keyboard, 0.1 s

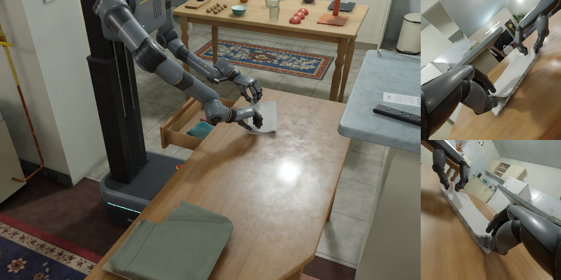R 166 908 1422, 45 88 18, 79 -48 39, 14, tips 17 31 123, 25 62 124, 6 61 124, -14 60 121. L 188 902 1628, 41 86 -29, -66 50 56, 11, tips 18 -34 123, 25 -61 124, 6 -60 124, -14 -60 121. Base. Camera 1657, -1 57 82, 100 1 0

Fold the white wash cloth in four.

R> a3 s2 j1 z13 L> a2 w2 j1 z16
